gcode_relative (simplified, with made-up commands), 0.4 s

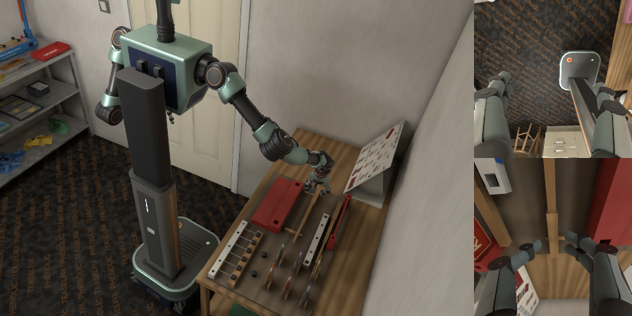R 313 -633 86, 21 2 -98, -10 100 0, 35, tips 0 -27 145, 12 26 147, -12 26 147. L 242 255 186, 0 4 -100, -5 -100 -4, 126, tips 0 75 145, 12 -74 147, -12 -74 147. Base. Camera -925 -911 1329, 65 38 -66, 54 -84 5

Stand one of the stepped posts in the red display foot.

T1 G91 G1 X0.5 Y-0.2 Z-37.7 A0.0 B0.0 C0.0 S35.7
